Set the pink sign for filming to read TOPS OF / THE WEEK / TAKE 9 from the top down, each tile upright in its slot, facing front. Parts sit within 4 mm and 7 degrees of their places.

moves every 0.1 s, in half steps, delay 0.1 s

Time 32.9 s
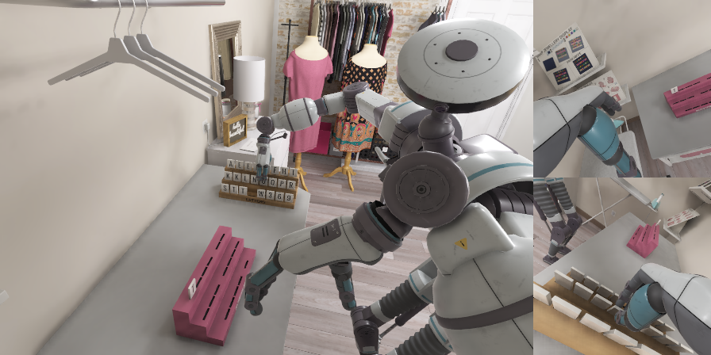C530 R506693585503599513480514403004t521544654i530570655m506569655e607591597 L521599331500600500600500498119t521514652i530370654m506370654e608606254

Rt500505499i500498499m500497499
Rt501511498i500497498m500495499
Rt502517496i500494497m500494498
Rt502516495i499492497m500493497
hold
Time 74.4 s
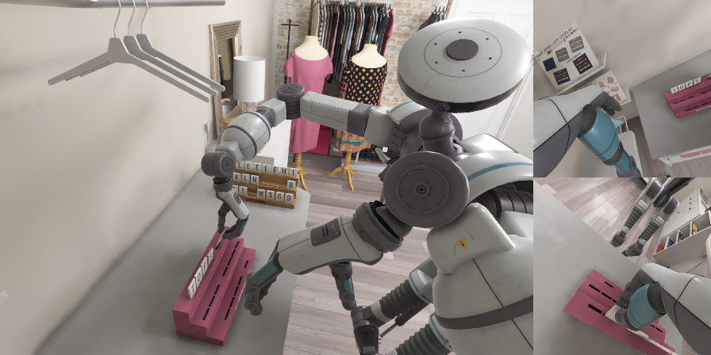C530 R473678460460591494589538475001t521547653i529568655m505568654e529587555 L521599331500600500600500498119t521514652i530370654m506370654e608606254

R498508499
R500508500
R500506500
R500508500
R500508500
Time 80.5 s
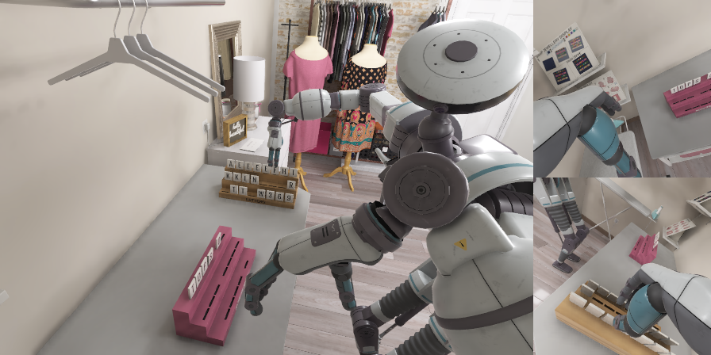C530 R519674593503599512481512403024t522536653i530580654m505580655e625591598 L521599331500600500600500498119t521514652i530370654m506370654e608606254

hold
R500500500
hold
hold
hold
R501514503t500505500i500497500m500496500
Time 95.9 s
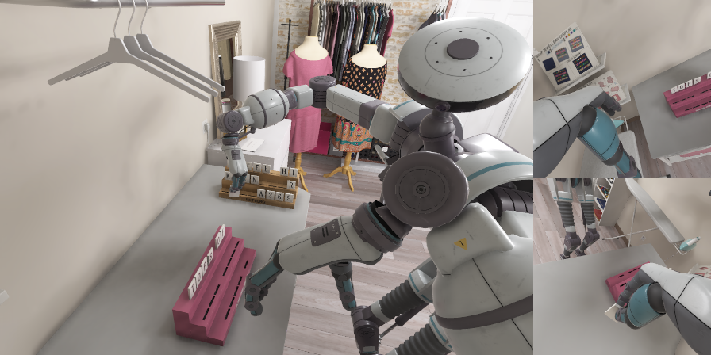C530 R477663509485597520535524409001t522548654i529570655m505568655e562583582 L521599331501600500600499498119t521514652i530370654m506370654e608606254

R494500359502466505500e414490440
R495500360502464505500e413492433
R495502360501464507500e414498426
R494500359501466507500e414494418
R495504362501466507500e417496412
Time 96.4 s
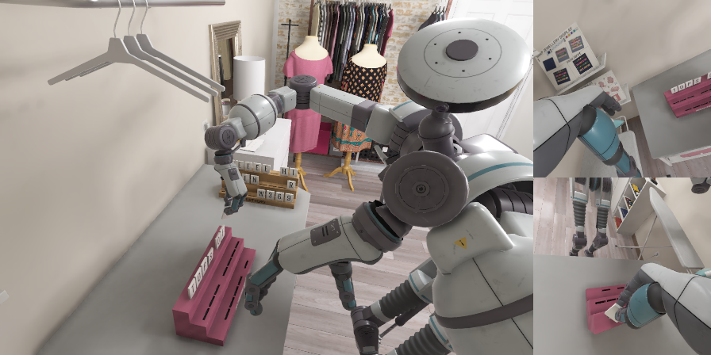C530 R475662473475595516560528425001t522548654i529570655m505568655e539580566 L521599331501600500600499498119t521514652i530370654m506370654e608606254

R495506362501466507500e422500408
R495510362499466506500e426504403
R495512362498464508500e430506396
R494518364498464508500e433512389
R495528365498466508500e441520388
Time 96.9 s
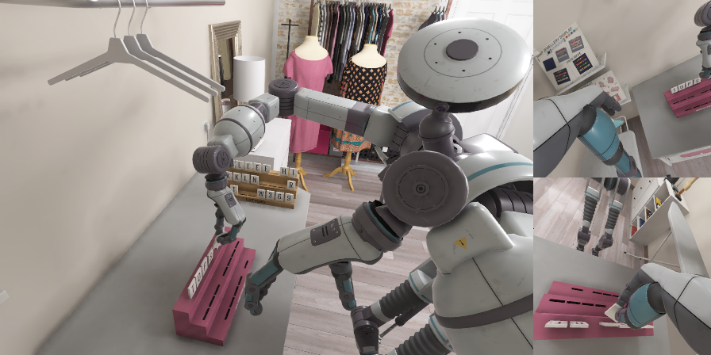C530 R473664437466594507578533447001t522548654i529570655m505568655e518580540 L521599331501600500600499498119t521514652i530370654m506370654e608606254

R495536369496468507500e448526388
R495550383497470505500e457534395
R495562401497474505500e467540407
R496570430497482505500e479542431
R497572458498490504500e491542457
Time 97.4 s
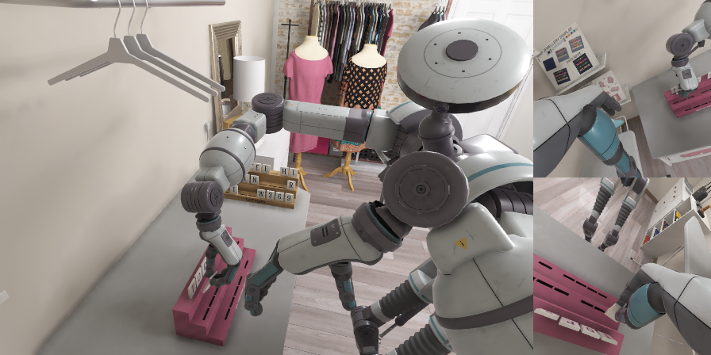C530 R472675404461592496588536470001t522548654i529570655m505568655e505588512 L521599331501600500600499498119t521514652i530370654m506370654e608606254

R498560483e496534478
R502546496t501514495m501491495
R500526504499500502500
hold
hold
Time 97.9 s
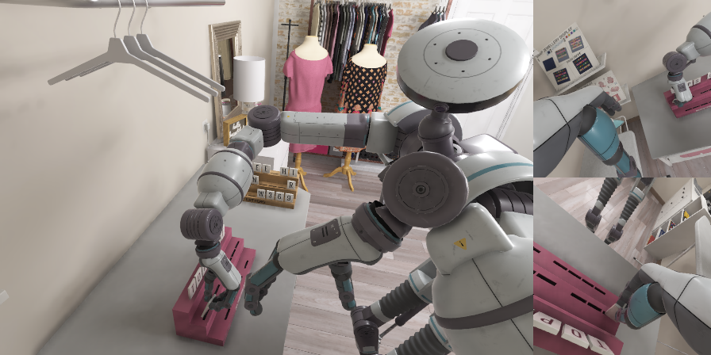C530 R471689398460591493589537474000t522548653i529570655m506567655e504596505 L521599331500600500600500498119t521514652i530370654m506370654e608606254

R500500500
hold
R501504498506494501500
R504506497510490503500
R504508497508492502500
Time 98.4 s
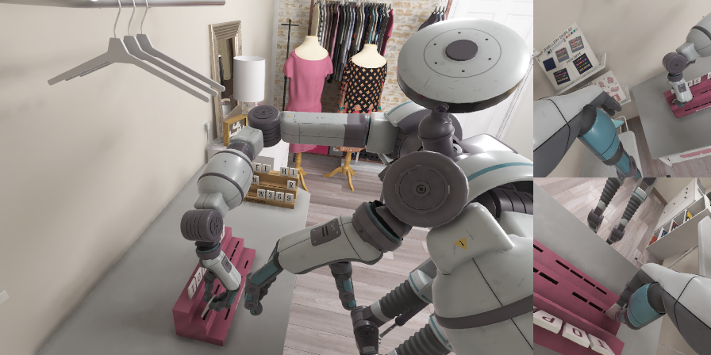C530 R472689399459591494589538477000t522548653i529570655m506567655e504595505 L521599331501600500600500498119t521514652i530370654m506370654e608606254

R503508499
R501508503
R499508502t500513496
R499508502
R500500500
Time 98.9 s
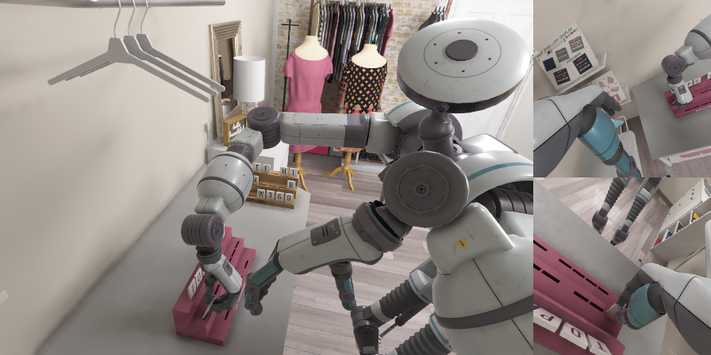C530 R472691399459591495590540480001t522547653i529569655m506567655e503596502 L521599331500600500600500498119t521514652i530370654m506370654e608606254

hold
hold
hold
hold
hold
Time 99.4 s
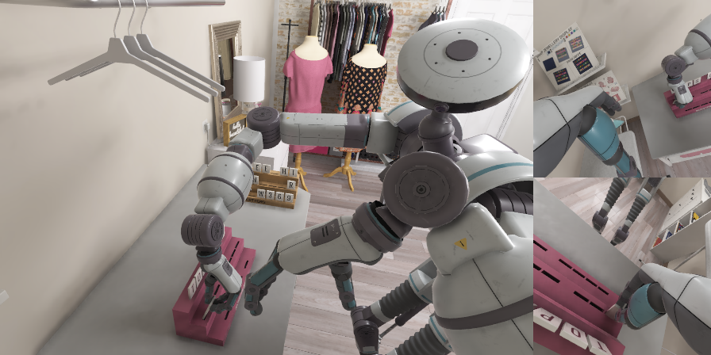C530 R472691399459591495590540480001t522547654i529569655m506567655e503596502 L521599331500600500600500498119t521514652i530370654m506370654e608606254

R497498501497498489500
R495496504494496477500
R491498509493496474500
R489500508495496475500
R484502505498496474500
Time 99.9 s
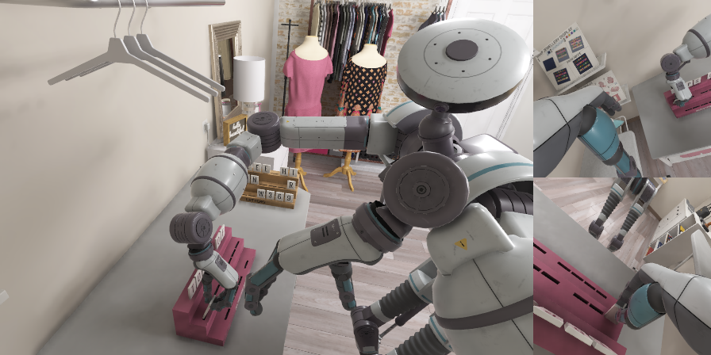C530 R471690400474596491595524481001t522547654i529569655m506567654e504601502 L521599331500600500600500498119t521514652i530370654m506370654e608606254

R479506501503496472500e493522452
R479510493513496475500
R481516485519498481500
R488518485520500488500
R490516488516500495500
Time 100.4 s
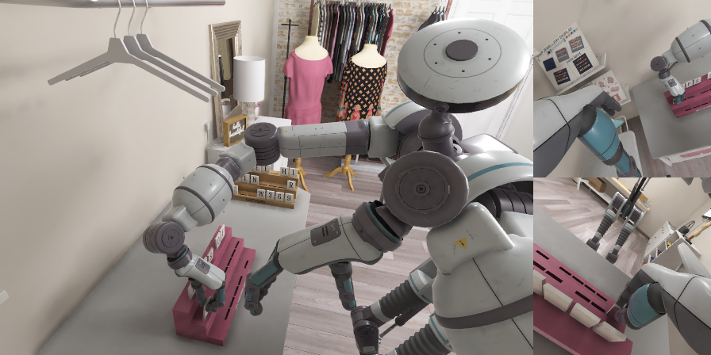C530 R467693398494600500599506484001t522547654i529569655m506567654e502606486 L521599331501600500600499498119t521514652i530370654m506370654e608606254

hold
hold
hold
hold
R497506501t500511497i500494498m500494497
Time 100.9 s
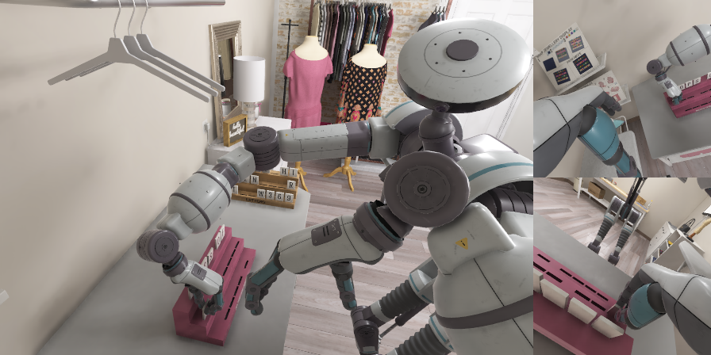C530 R467694398495600504599506485001t522547654i529569654m506567654e502606482 L521599331500600500600500498119t521514652i530370654m506370654e608606254

R495506502t500504499i500498499m500498499
Rt500499500i500501500m500501500
hold
R500504500i500501500m500501500
R500500500t500500499i500501500m500501500
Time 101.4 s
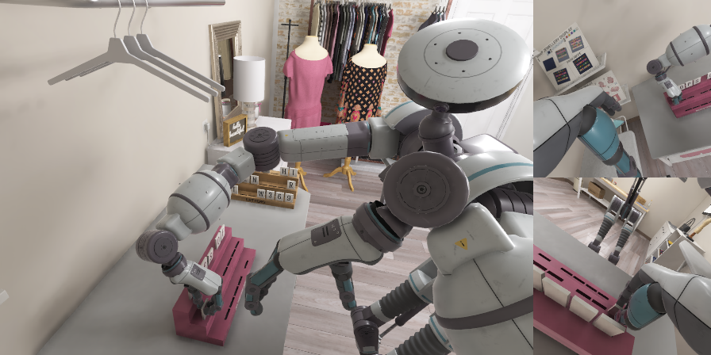C530 R466694398495600504599506485004t521545654i529570655m506569654e502607482 L521599331500600500600500498119t521514652i530370654m506370654e608606254

R500496500t500497500i500503500m500503500
R500492500t500493500i500507500m500508500
R503476499t500491500i500510500m500510500
R505458503i500507500e497472514
R510442521500506500500t500497499e498460539
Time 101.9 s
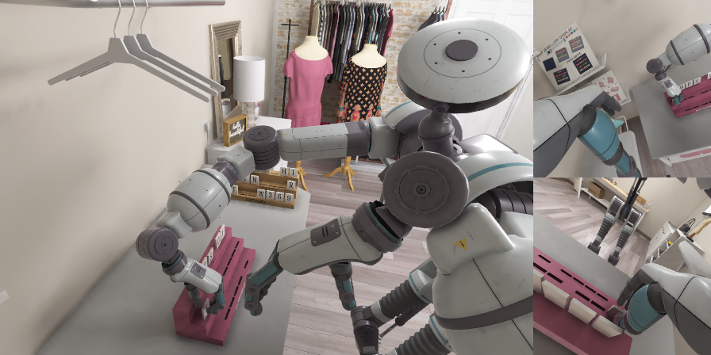C530 R466691398494600504599506485020t521537654i530579654m506578654e502606482 L521599331501600500600499498119t521514652i530370654m506370654e608606254

R517438545500512500500e500458570
R527444579500520500500e508462610
R535456606500524500500e522468640
R540466627498530499500e536472658
R544474633498532499500e550478661
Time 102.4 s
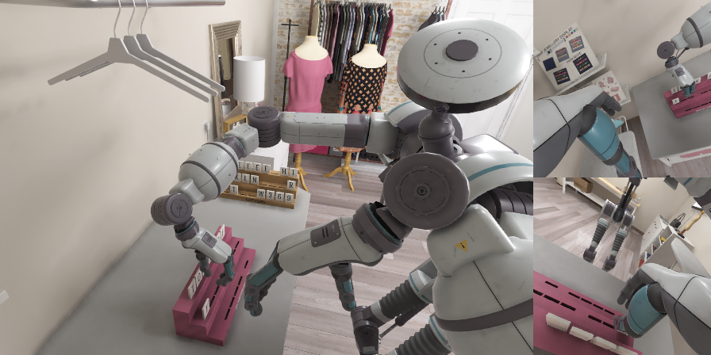C530 R473677415493600505595508471024t521536653i530580654m506580655e504595504 L521599331500600501600500498119t521514652i530370654m506370654e608607254

R545482636500532500500e560482655
R546486634500532500500e571484649
R547492637500534500500e581488643
R545492636500534500500e591490637
R545496636501532498500e599492627
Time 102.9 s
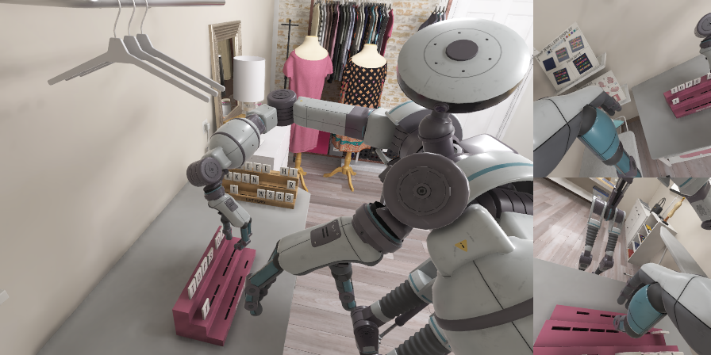C530 R484673450493600507582509444024t521536653i530580654m506580655e520590543 L521599331500600501600500498119t521514652i530370654m506370654e608607254

R547498637501532498500e606494618
R545498636500532500500e616494611
R545500636500532500500e624496604
R546502634502532501500e626498592
R546500634503532499500e630496583
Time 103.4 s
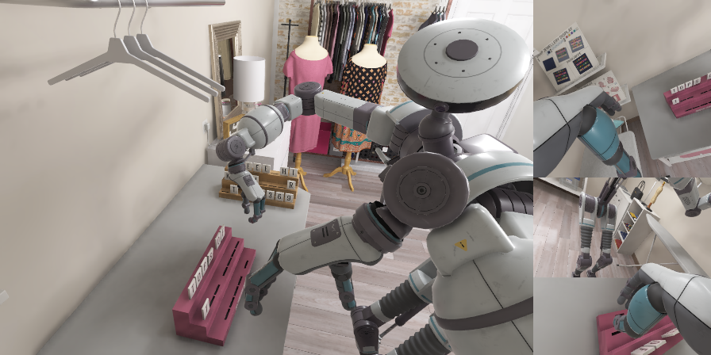C530 R497673488495600508561510421024t521536653i530580654m506580655e556588579 L521599331500600501600500498119t521514652i530370654m506370654e608607254

R544498633503532499500e633500573
R544500633502532501500e633506560
R543500635502532501500e635504552
R545500636502532501500e632500541
R547506635503532499500e628508532
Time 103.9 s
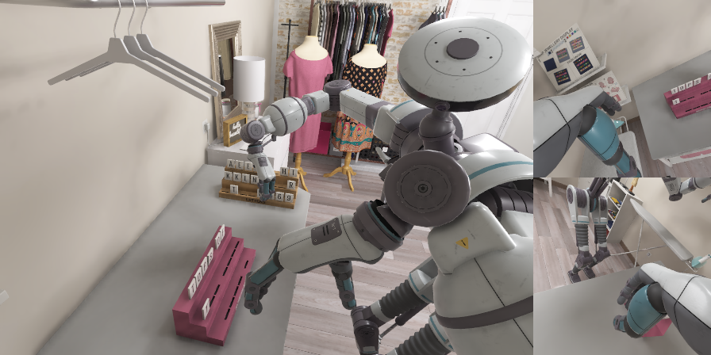C530 R507673519496599510538511408024t521536653i530580654m506580655e584588592 L521599331500600500600500498119t521514652i530370654m506370654e608606254

R544496633502532501500e623504523
R544500633503532499500
R544500633503532499500
R546500634503532499500
R544500633502532501500e596506498
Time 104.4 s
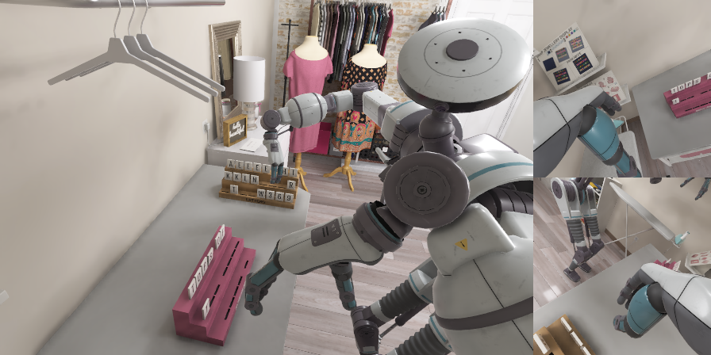C530 R521673557500599512507512401024t521536653i530580654m506580655e620590598 L521599331500600500600500498119t521514652i530370654m506370654e608606254

R542500628502532501500e582508497
R538500619504528500500e567506496
R534500601504524500500e553504498
R528502582503520499500e539504495
R519506559503514499500
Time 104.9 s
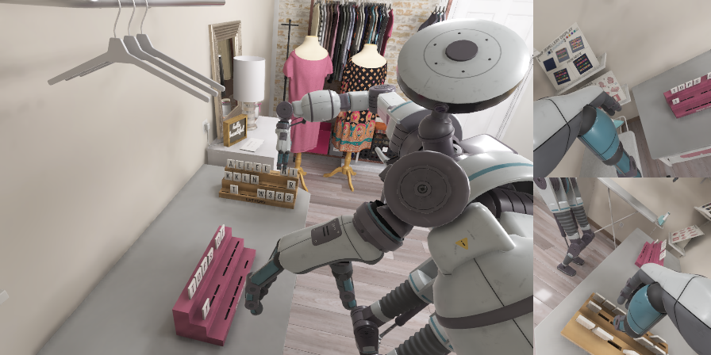C530 R529673584502599512485513402024t521536653i530580654m506580655e635591597 L521599331500600500600500498119t521514652i530370654m506370654e608606254

R511508539503508499500
R504506518502504501500
R502502505
hold
hold
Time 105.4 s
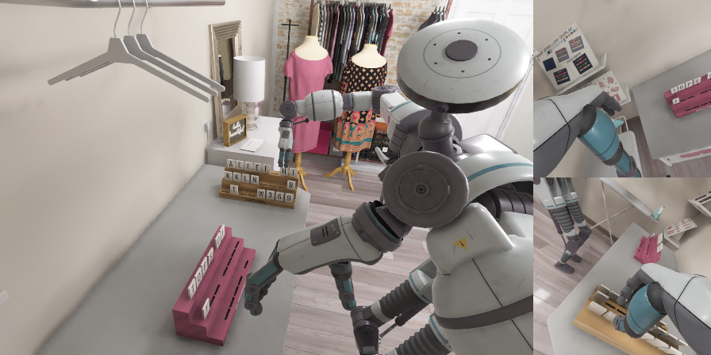C530 R532674591502599513479513403024t521536653i530580654m506580655e639591596 L521599331500600500600500498119t521514652i530370654m506370654e608606254

R498516504501500498500t500501500i500499500m500498500
R498530508t500504500i500495500m500495500
R500536509m500495500
R501532507t500503500i500495500m500495500
R500524504t500503500i500495500m500495500
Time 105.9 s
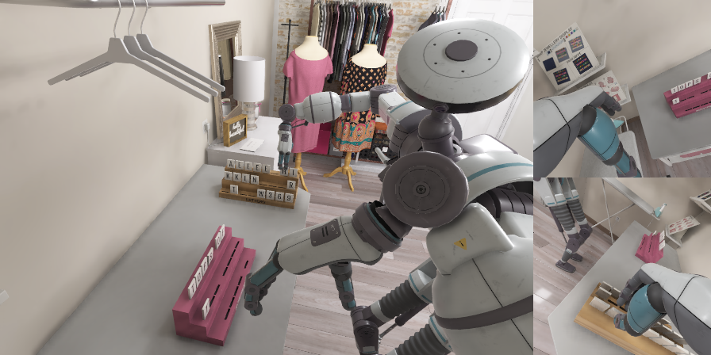C530 R532680592503599513480514403016t521539653i529576655m506575655e637591597 L521599331501600500600499498119t521514652i530370654m506370654e608606254

R499516502t500503500i500495500m500495500
Rt500503501i500495500m500495500
Rt500503501i500495500m500494500
Rt500504500i500495500m500495500
Rt500502500m500499500
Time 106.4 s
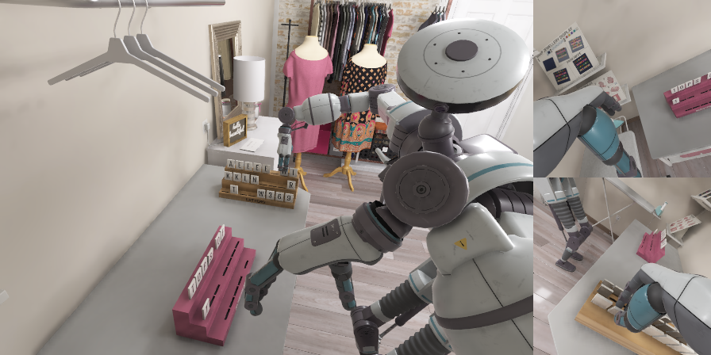C530 R532682593503599513480514403005t522543654i529568655m506568655e636591597 L521599331500600500600500498119t521514652i530370654m506370654e608606254

Rt500507498i500497499m500498499
Rt501512496i500495497m501496497
Rt501516495i500492496m501495497
hold
R500498500i500491497m500493497
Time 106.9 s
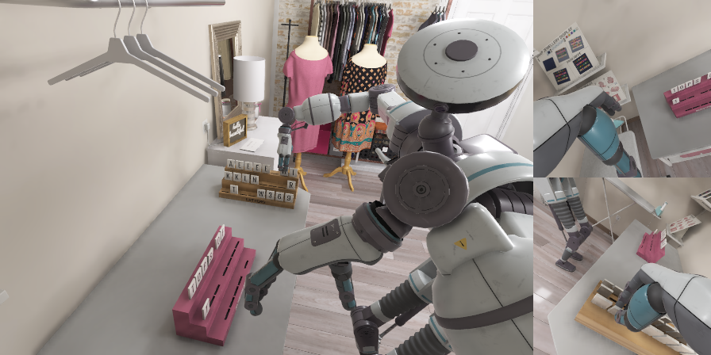C530 R532682593503599513480514403002t522545653i530567654m506568655e636591597 L521599331501600500600500498119t521514652i530370654m506370654e608606254

R500494500
R501488498
R501482498
R501476498
R499468497
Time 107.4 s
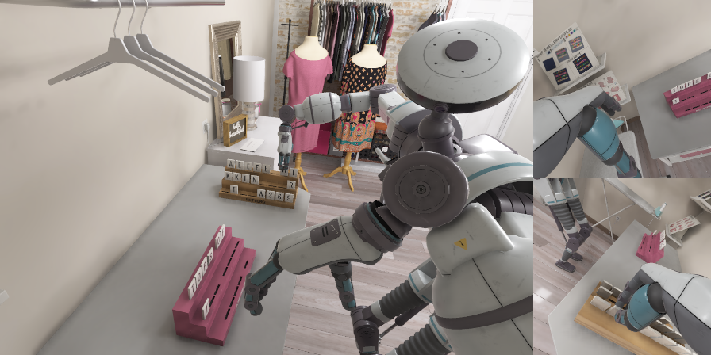C530 R532680592503599513480514403002t522545653i530567654m506567655e636591597 L521599331501600500600500498119t521514652i530370654m506370654e608606254

R497464487500498500500
R487468460500490500500
R480476429503482499500e480502503
R468484400504476500500e466502505
R462488381505472503500e453500503
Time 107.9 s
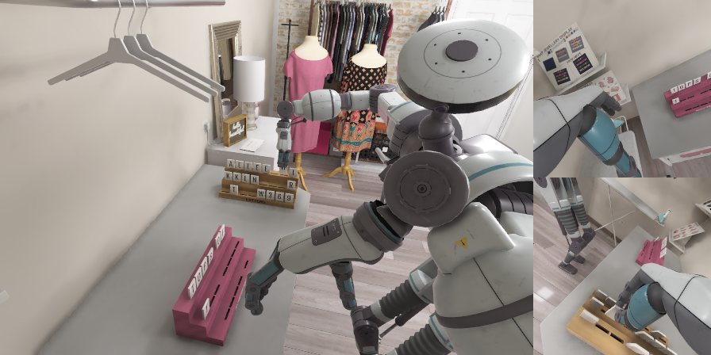C530 R529672582502599515488515402001t522546653i530567655m506567655e636591597 L521599331501600500600499498119t521514652i530370654m506370654e608606254

R459492371504470505500e439496505
R460494364504468505500e426494504
R459496362504466505500
R457498361503466504500
R459500362503466504500
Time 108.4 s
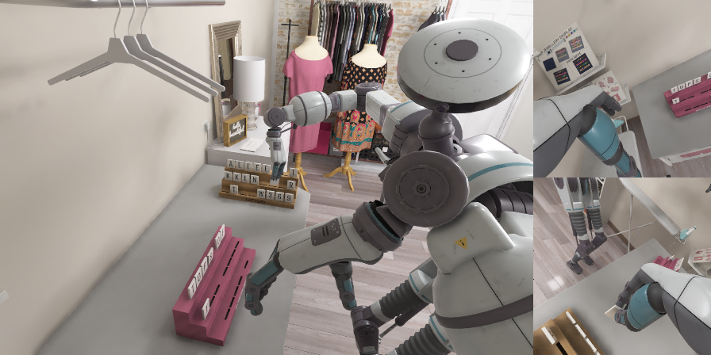C530 R518670548493598519515520403001t522546653i530567655m506567655e619590598 L521599331501600500600499498119t521514652i530370654m506370654e608606254

R459500362503466504500e387492489
R459498362502466505500e379488481
R458498364503468508500
R461500363503468506500
R459498362501466507500
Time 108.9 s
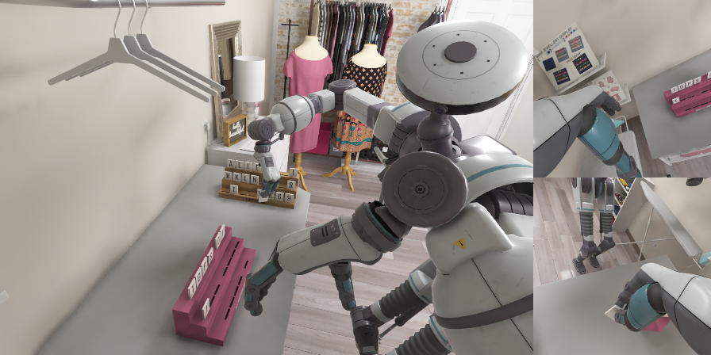C530 R506670509482596520544526414001t522546653i530567655m506567655e582587592 L521599331501600500600499498119t521514652i530370654m506370654e607606254

R458502364499466506500
R458502364499466506500e368494432
R458502364501466507500e372490425
R459500362501466507500e375492415
R461504363499468506500e384500411
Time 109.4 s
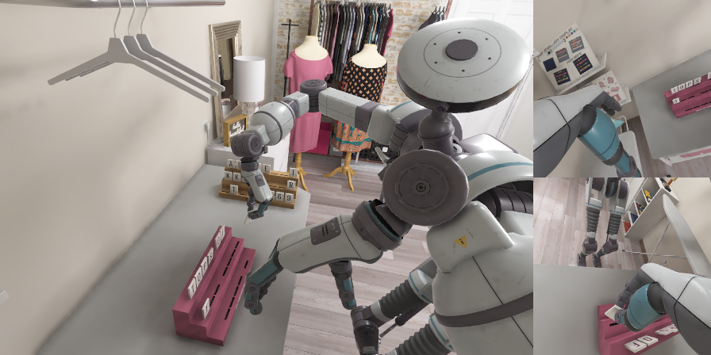C530 R496670477473595514565529430001t522546653i530567655m506567655e554586578 L521599331501600500600499498119t521514652i530370654m506370654e608605254

R460504364498468508500e392502404
R457506365498466508500e398504396
R459510366498466508500e406508391
R459514366498466508500e413512385
R460520369498468508500e423516384
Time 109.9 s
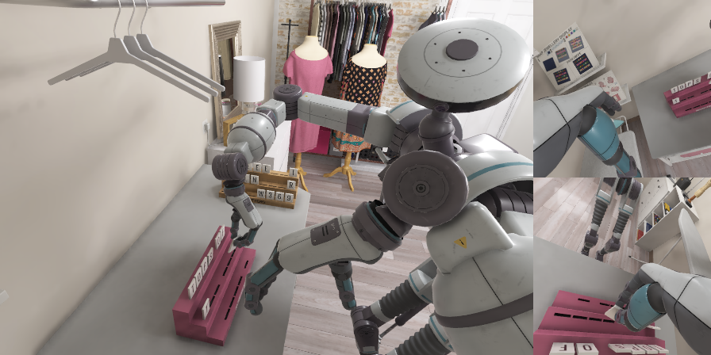C530 R485672442464593504581533451001t522546653i530567655m506567655e526587551 L521599331501600500600499498119t521514652i530370654m506370654e608606254

R461526374498470508500e433522385
R464534387498472508500e447526394
R473546412497478505500e462532413
R479552440498484504500e476532438
R489552469498492504500e490530468
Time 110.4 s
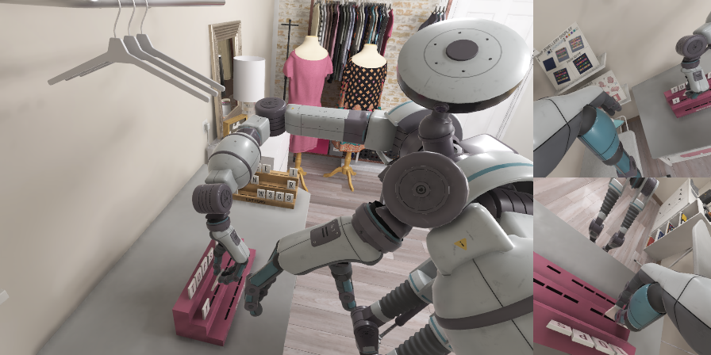C530 R476681413460592495589537472001t522546653i530567655m506567655e509593523 L521599331501600500600499498119t521514652i530370654m506370654e608606254

R496544491e497524487
R499524502
hold
hold
hold
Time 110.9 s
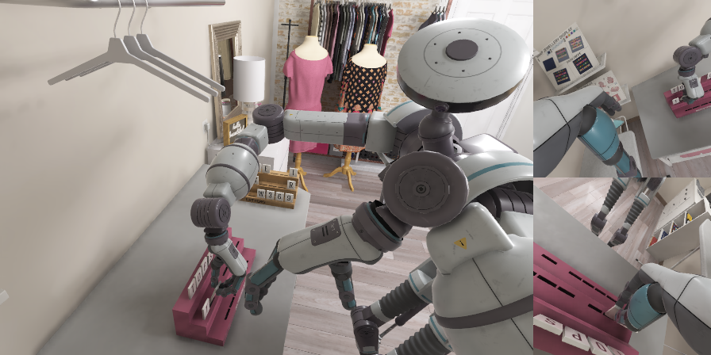C530 R475688410459591493589538474001t522546653i530567655m506567655e508598518 L521599331500600500600500498119t521514652i530370654m506370654e608606254

R500500500
R501504498502498505500
R505508496504498509500
R505510496504500509500
R504508497
R500508500
